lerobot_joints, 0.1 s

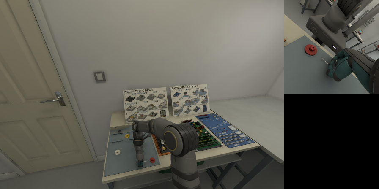R joints 13 30 31 104 1 83 -154, 347 91 3, 0 0 -100, -99 15 0, 0, tips 15 33 91, 16 44 92, 5 37 62. Torso joints 427. Base. Camera 29 142 629, 87 -16 -46, -18 -98 0
{"j1.pos": 13.2, "j2.pos": 29.7, "j3.pos": 30.6, "j4.pos": 104.4, "j5.pos": 1.4, "j6.pos": 83.4, "j7.pos": -153.6, "grip.pos": 0, "thumb_x.pos": 14.6, "thumb_y.pos": 33.1, "thumb_z.pos": 91.1, "index_x.pos": 16.2, "index_y.pos": 44.3, "index_z.pos": 92.0, "middle_x.pos": 4.9, "middle_y.pos": 36.5, "middle_z.pos": 62.2, "t1.pos": 427.1, "forward.pos": 0.0, "left.pos": 0.0, "turn_left.pos": 0.0}

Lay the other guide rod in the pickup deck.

{"j1.pos": 13.2, "j2.pos": 29.7, "j3.pos": 30.6, "j4.pos": 104.3, "j5.pos": 1.4, "j6.pos": 83.4, "j7.pos": -153.7, "grip.pos": 0, "thumb_x.pos": 14.6, "thumb_y.pos": 36.3, "thumb_z.pos": 88.4, "index_x.pos": 16.3, "index_y.pos": 41.3, "index_z.pos": 89.3, "middle_x.pos": 4.9, "middle_y.pos": 36.5, "middle_z.pos": 59.8, "t1.pos": 427.0, "forward.pos": 0.0, "left.pos": 0.0, "turn_left.pos": 0.0}
